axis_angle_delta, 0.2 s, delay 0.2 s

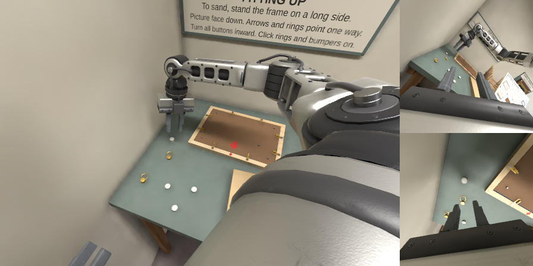R 468 -331 97, -5 24 -97, -49 -85 -18, 30. L 283 18 151, 35 -93 0, -78 -30 55, 49. Base. Head -47 46. Camera 95 -59 540, 47 -51 -72, -73 -68 0

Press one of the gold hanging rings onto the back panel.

right position: -2.5 10.6 -2.7; rotation: -0.59 -0.20 -0.78 20.5
left position: 0.0 0.0 0.0
base: 0.0 0.0 0.0
